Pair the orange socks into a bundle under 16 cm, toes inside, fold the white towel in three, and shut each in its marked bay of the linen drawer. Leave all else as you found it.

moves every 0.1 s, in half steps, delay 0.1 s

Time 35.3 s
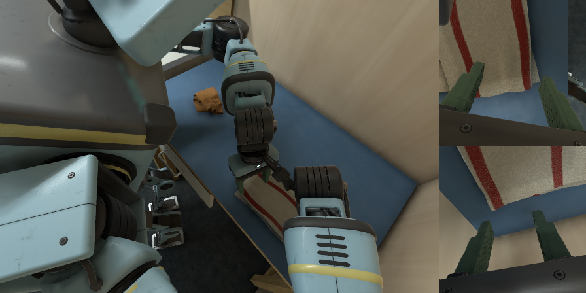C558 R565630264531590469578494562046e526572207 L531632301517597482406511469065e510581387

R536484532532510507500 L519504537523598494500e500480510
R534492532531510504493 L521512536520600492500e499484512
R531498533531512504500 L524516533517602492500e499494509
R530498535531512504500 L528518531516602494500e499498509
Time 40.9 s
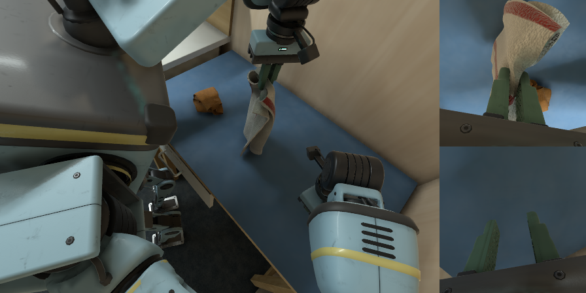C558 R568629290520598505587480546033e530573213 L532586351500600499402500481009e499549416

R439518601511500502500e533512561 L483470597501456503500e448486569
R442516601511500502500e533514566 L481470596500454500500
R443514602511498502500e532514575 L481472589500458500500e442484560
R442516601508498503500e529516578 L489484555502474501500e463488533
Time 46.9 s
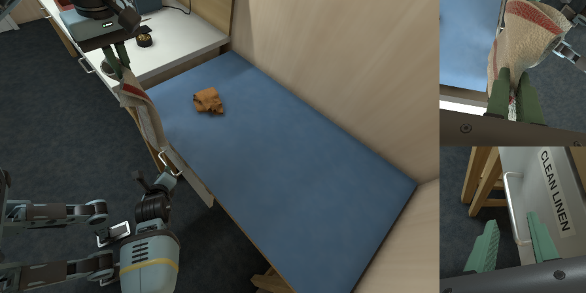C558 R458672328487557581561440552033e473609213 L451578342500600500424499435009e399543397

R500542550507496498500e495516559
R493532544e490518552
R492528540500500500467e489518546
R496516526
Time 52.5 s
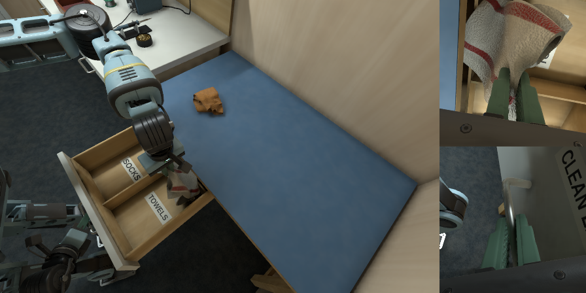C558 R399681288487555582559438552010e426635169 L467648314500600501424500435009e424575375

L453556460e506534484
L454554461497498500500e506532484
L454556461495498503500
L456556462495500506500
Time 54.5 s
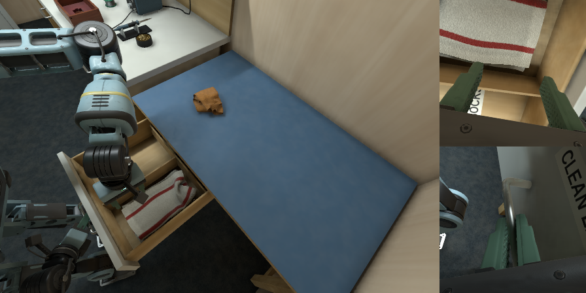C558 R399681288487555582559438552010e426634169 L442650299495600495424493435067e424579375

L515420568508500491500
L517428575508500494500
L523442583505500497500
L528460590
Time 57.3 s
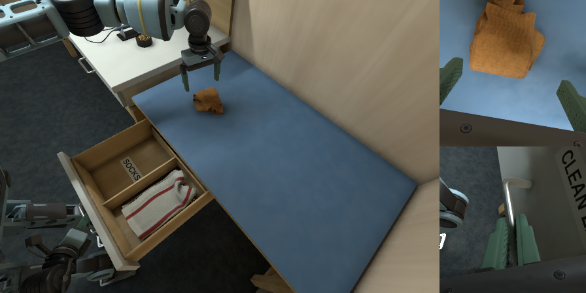C558 R399681288486555582559438552010e426635169 L493629392504600495414501449110e414572390

L523566488
R490498497 L510562495
L501554498
L498546499
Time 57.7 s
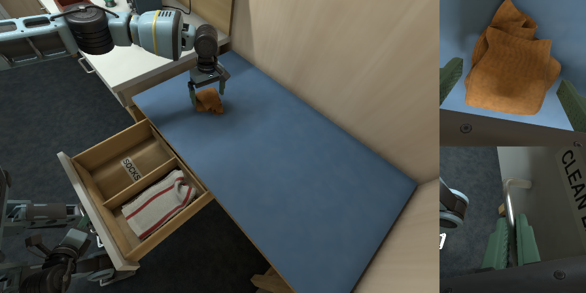C558 R399681288486555582559438552010e426635169 L497642390504600495414501449110e417579386

L498534499
L500520500
L499508502500500500482
L496504499
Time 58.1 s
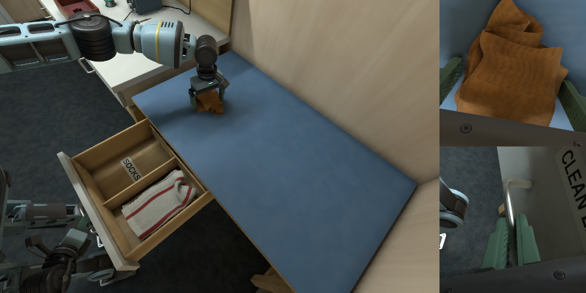C558 R399681288486555582559438552010e426634169 L497648390504600495414501449109e418583384

L494504498501500498490
L494504498501500498490
L494502498500500500490
L493502496500500500490
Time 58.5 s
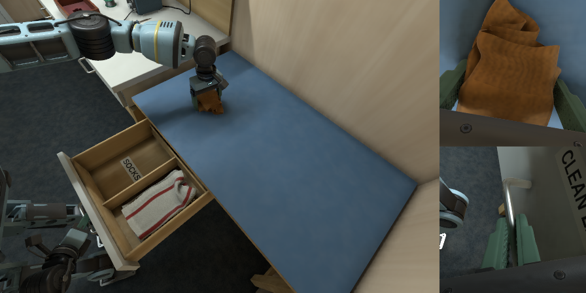C558 R399681288486555582559438552010e426634169 L496648390504600495414501449084e417583386

L494504498501500498490
L493504496500500500490
L496504499500500500490
L494504498500500500490
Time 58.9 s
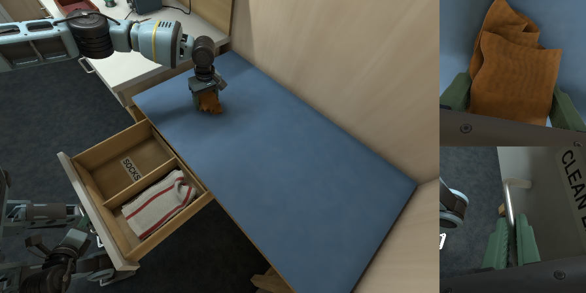C558 R399681288486555582559438552010e426634169 L495648389504600495414501449064e416583387

L493504496500500500490
L493504496500500500490
L494504498500500500490
L497504497500500500490
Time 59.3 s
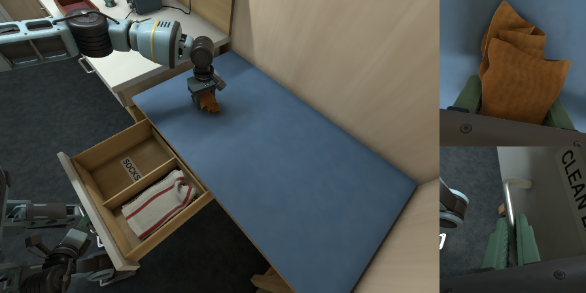C558 R399681288486555582559438552010e426634169 L494648388504600495414501449044e415583389

L498502499500500500490
L500502500500500500490
L499502502500500500490
L497502500500500500490
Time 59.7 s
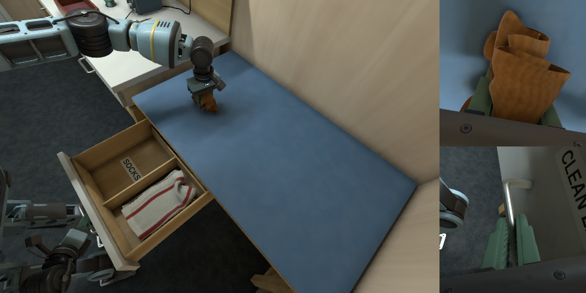C558 R399681288486555582559438552010e426634169 L494648388504600495414501449028e415583389

L497502500500500500490
L498502499500500500490
L497490497500500500490
L491464492500500500490
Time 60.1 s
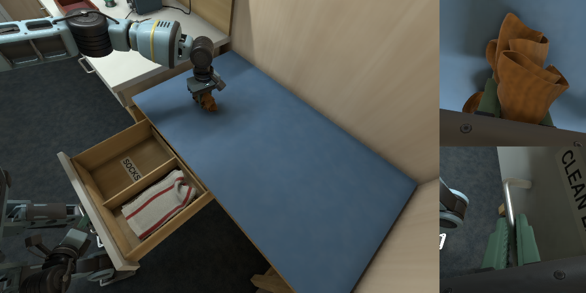C558 R399681288486555582559438552010e426634169 L494648388504600495414501449019e415583389

L477440483501500498491
L458426466501500498491
L438432452500500500491
L422452444e447470549
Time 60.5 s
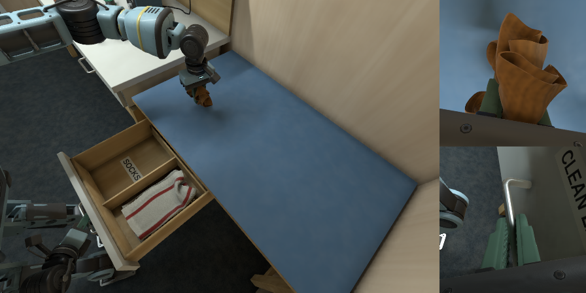C558 R399681288486555582559438552010e426634169 L485634381505600495414502449018e406576398

L412476440e441480547
L404492436e444490541
L400498435e450496534
L397502435e451498529
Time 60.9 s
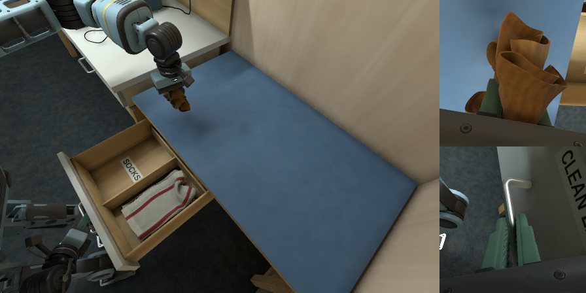C558 R399681288486555582559438552010e426635169 L466631368505600495414502449018e394573407

L396502434e459500523
L399502434e466500518
L402508437e473504513
L412520443500500500500e482508508
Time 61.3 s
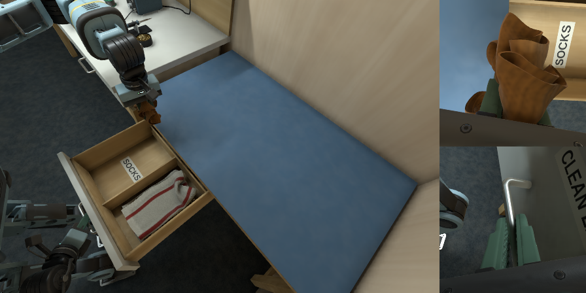C558 R399681288486555582559438552010e426635169 L447631356505600495414502448018e388573411

L427542450503498497500
L448572463504496493500
L464594474506496490500
L473608479506494490500
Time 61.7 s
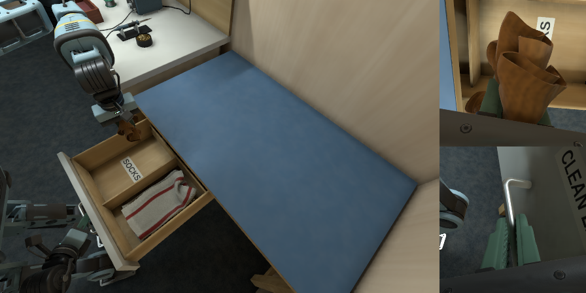C558 R399681288486555582559438552010e426635169 L433644347509600498416506447018e385577412

L477610480508494488500e510562485
L479610482508494488500e510564482
L482604484505494488500e504566480
L488594490504496493500e502560483
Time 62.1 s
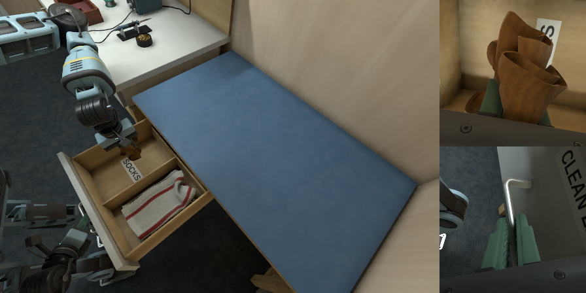C558 R399681288486555582559438552010e426634169 L428667343516599503419515444017e387591409

L494580495e500546484
L497572497e499538486
L498560499501500498540e499532489
L498536499501500498540e500520494
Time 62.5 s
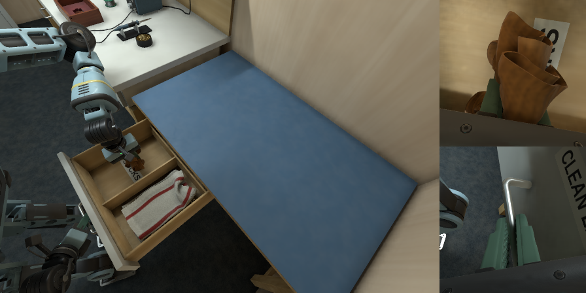C558 R399681288486555582559438552010e426634169 L427685342518598505420518443021e388602405

L500512500500500497540e498506499
L500498500498500499540
L499494502500500500540
L500492500
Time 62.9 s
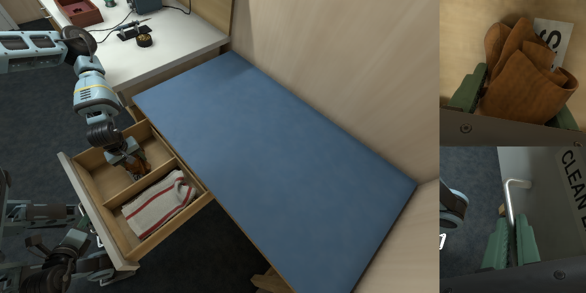C558 R399681288486555582559438552010e426634169 L427687342519598505420518443057e388604404

L500492500
L498494499
L497482500
L494446498
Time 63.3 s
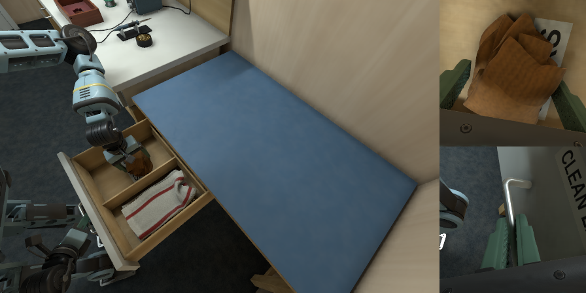C558 R398681288486555582559438552010e426634169 L427686342519598505420518443098e388604404

L489412498499498502500
L482400503498496509500
L478392507495494515500e496434520
L477388509496492517500
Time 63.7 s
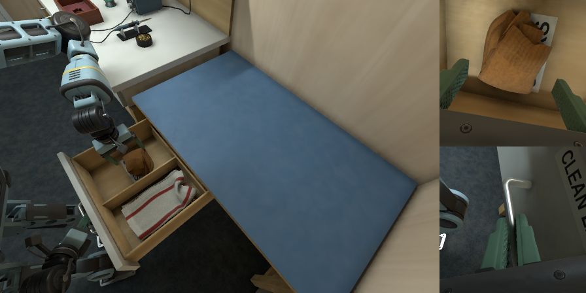C558 R398681288486555582559438552010e426634169 L424665342514599503421513441098e386592409

L475384510496490517500
L474382512496492517500
L477396512497494516500
L488440505
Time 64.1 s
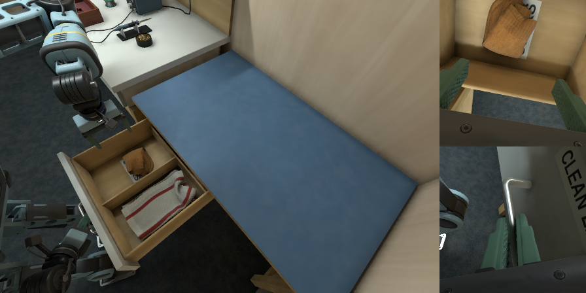C558 R398681288486555582559438552010e426634169 L419640345502600501423502436098e383579413

L494482500499498504500
hold
hold
hold
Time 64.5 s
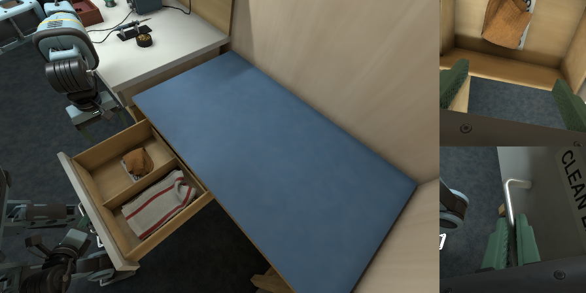C558 R398681288486555582559438552010e426635169 L418638345500600500424500435098e382578413

hold
L500500497
hold
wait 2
L538504472504466495481e553498475
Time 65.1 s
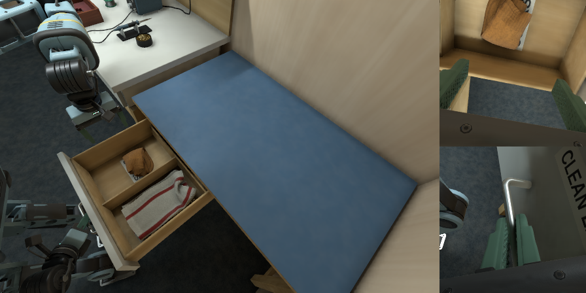C558 R398681288486555582559438552010e426635169 L418638344500600500424500435098e383578413

L577508445505432491463e599502446
L596510432506420490500
L594510433505420488463
L593508435503420484500
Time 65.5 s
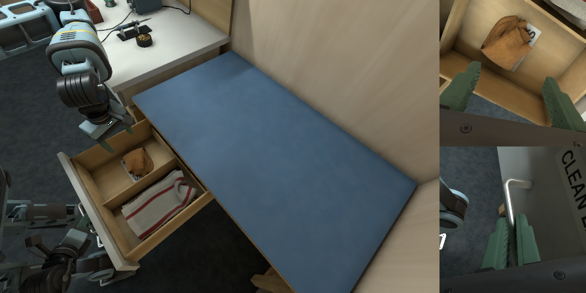C558 R398681288486555582559438552010e426635169 L432640335504600504455506411065e399578404

L592512436502420483479
L588528444500424484500e563522427
L580544453500432484493
L569566462499438483500
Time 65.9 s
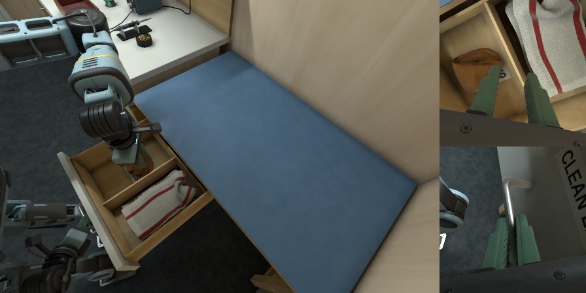C558 R398681288486555582559438552010e426635169 L454644320511599511519509402023e418585383

L560584470497444485493
L555592476497446485500
L551588481497450485500
L541580493498468490500e503544466
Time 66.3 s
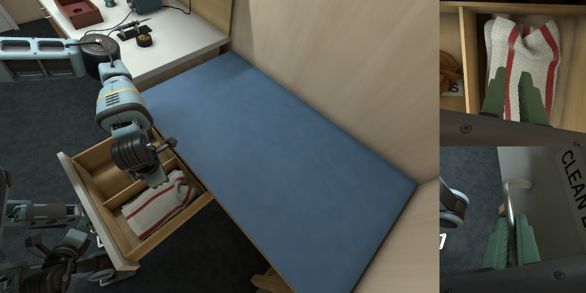C558 R398681288486555582559438552010e426635169 L467662314516597515558503418016e422598371

L527570505e498530480
L518564513500498497500e494528489
L514562512e492528491
L512560510
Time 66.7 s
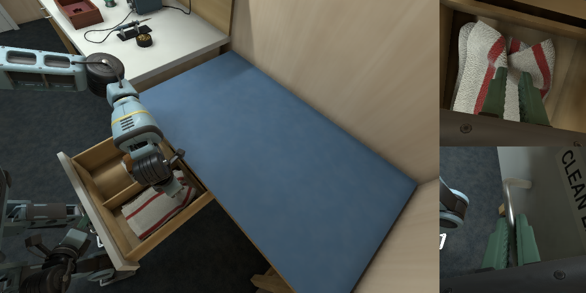C558 R398681288486555582559438552010e426635169 L472675314517597516566501424016e422603368

L509556511500502500518
L506540508
L503520505498500499535
L502508504
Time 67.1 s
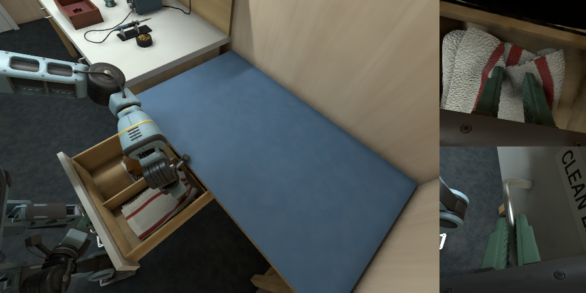C558 R398681288486555582559438552010e426635169 L475687316518597516565501424030e421608366

L502506507500500500526
L505506507
L505504507501500498524
L503502505
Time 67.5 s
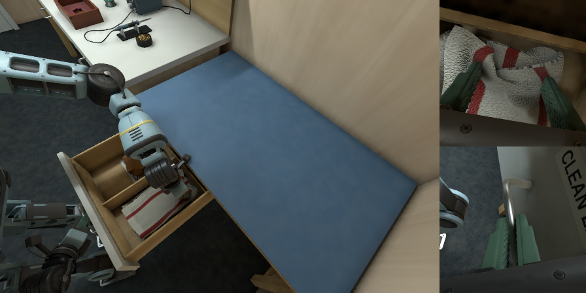C558 R398681288486555582559438552010e426635169 L476688317518597516565500424076e420609366

L503502505
L500498503
L496488499
L490462494
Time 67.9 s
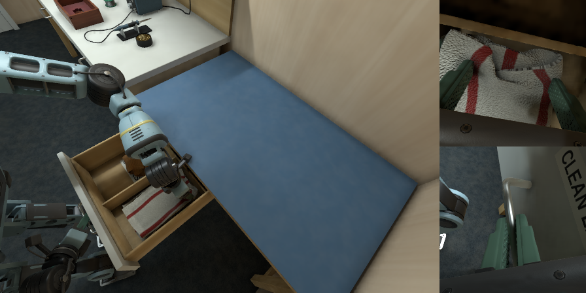C558 R398681288486555582559438552010e426635169 L476687317519597516565500424088e420609366

L480434486e508466515
L472412484e509454521
L465402483e509452521
L462398483e509454521
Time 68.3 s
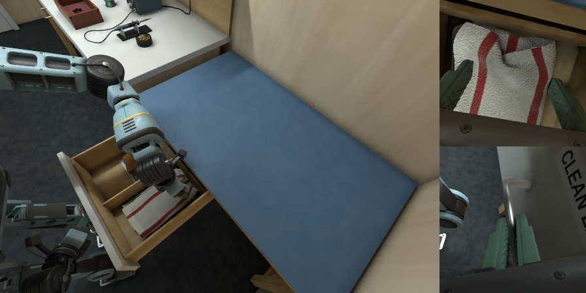C558 R398681288486555582559438552010e426634169 L472675315519597516565500424088e421602369

L458396485500502503500e507452519
L447402494499514507500e499452528
L434408504497526513500
L424414509497532516500
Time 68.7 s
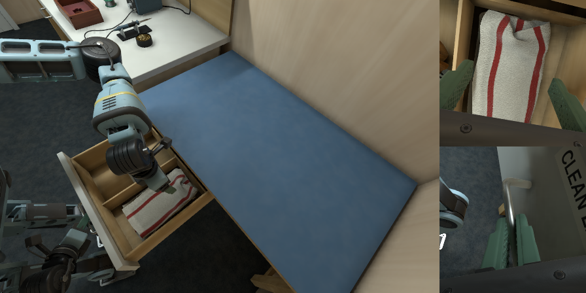C558 R398681288486555582559438552010e426635169 L461651312517598514560501420088e422590377

L427422508497532516500
L454452505497522510500
L482482503499508504500
hold
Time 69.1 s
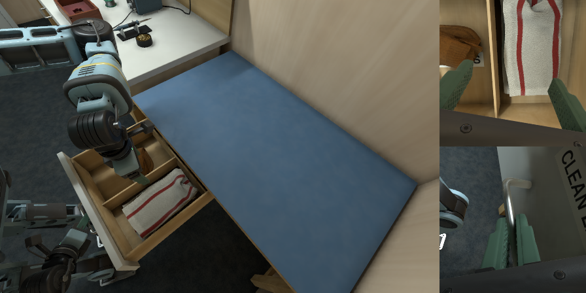C558 R398681288486555582559438552010e426635169 L449638314511599509543503410088e419585382

hold
R513498516 L473492535
R535498536 L447484568e449486569
R569498564 L437482586e432482582
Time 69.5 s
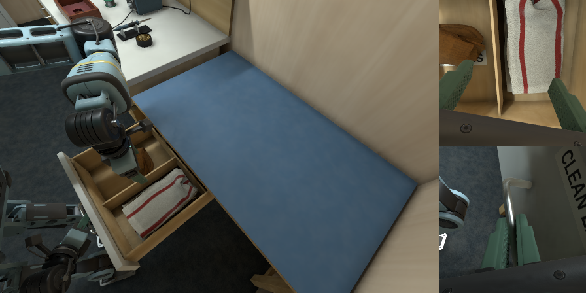C558 R399681288485556582559439552010e429635172 L445637318511599510544504410088e414584389

R590498582 L440484585e425484578
R598498589 L438486584e416484576
R597500586 L437484583
R594500584 L437484583
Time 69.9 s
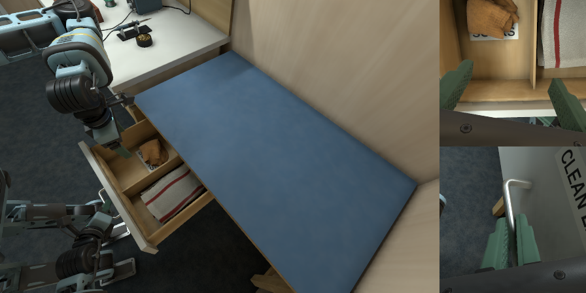C558 R414680301484555582560439553010e441635183 L433633334511599509544504410088e401581402

R596500585 L444484578
R597500586 L465492549
R597500583 L489498519
R596500582
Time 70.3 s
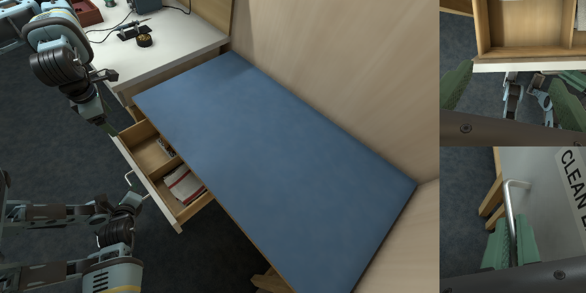C558 R433680318484555582559439553010e456630199 L422630349511599509544503410088e382579413

R593500579
R576500565
R559500551
R542500536
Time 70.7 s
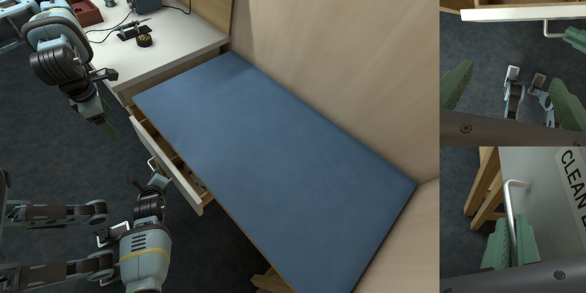C558 R451680333484555582559439553010e469617219 L422630349511599510544504410088e382579413

R532500527
R524500521
R520500517
R517500514
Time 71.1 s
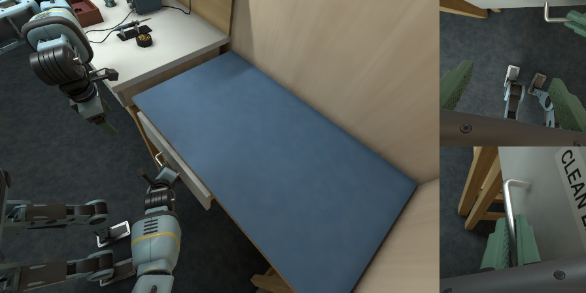C558 R455680337484555582559439553010e471614224 L422630349511599510544504410088e382579413

R517500514
R515500513
R515500513
R515500513
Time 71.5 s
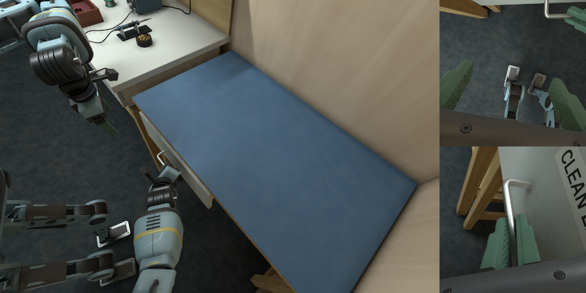C558 R456680338484555582559439553010e472612226 L422630349511599510544504410088e382579413

R516500512
R516500512
R516500512
R516500512
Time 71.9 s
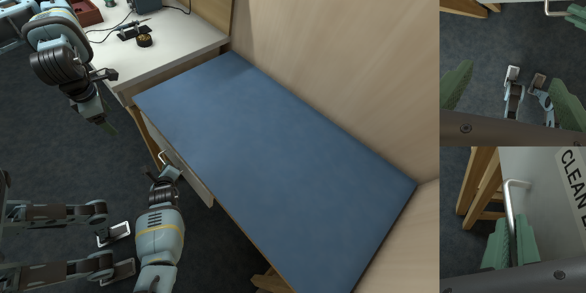C558 R457680339484555582559439553010e473610228 L422630349511599510544504410088e382579413

R518500513
hold
hold
hold
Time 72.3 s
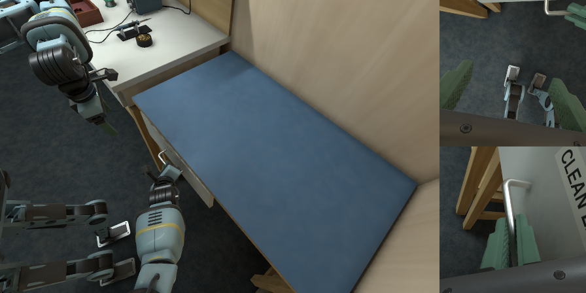C558 R457680339484555582559439553010e473610228 L422630349511599510544504410088e382579413

hold
L503502503
L506502505
hold
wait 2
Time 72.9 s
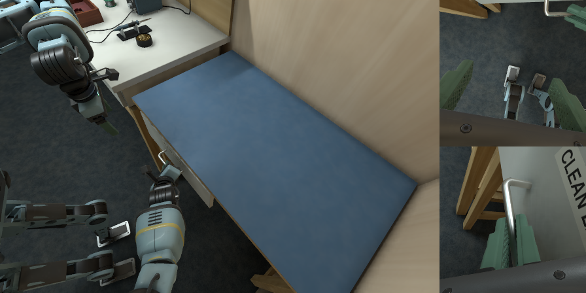C558 R457680339484555582559439553010e473610228 L422630349511599510544504410088e382579413

R513498509501504498519
R509498502501504498523
R507494495
R499494483
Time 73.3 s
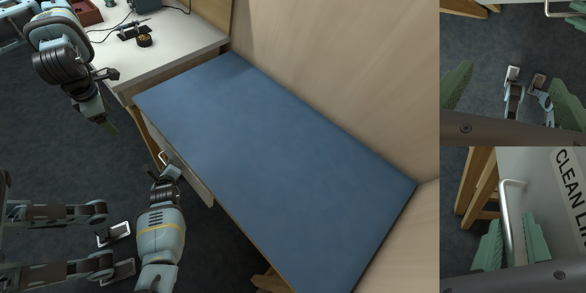C558 R458680339485555582560439552033e472611226 L423630350511599509544504410088e382579413

R502480470
R504472453
R502464436
R500458423
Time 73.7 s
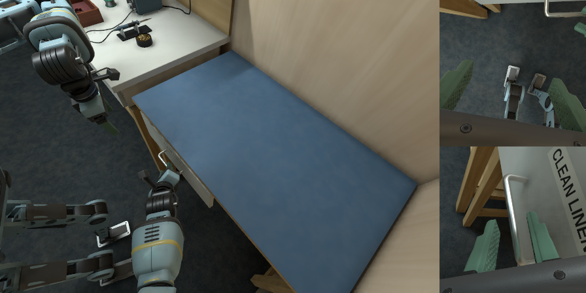C558 R458675331486555582560439552033e473611218 L422630350511599509544504410088e382579413

R495456414
R492456408
R489458409
R489460414
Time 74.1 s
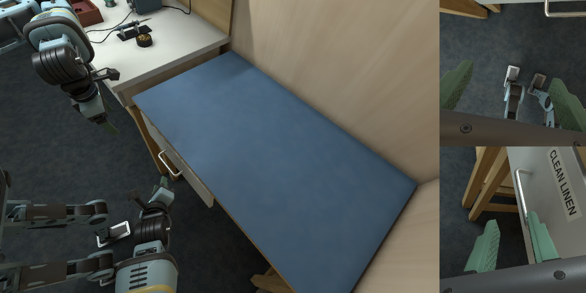C558 R457665309486555582560438551033e472603193 L422630350511599509544504410088e382579413

R495474448
R497492482
hold
hold
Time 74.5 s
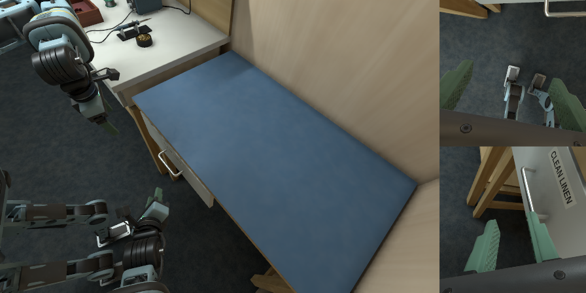C558 R456662302486555582560438552033e471599187 L422630350511599509544504410088e382579413

L500500500
hold
hold
hold
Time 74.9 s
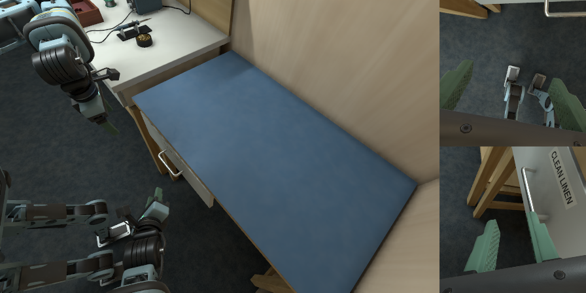C558 R456662302485555582560439552033e471599187 L422630350511599509544504410088e382579413

hold
hold
hold
hold
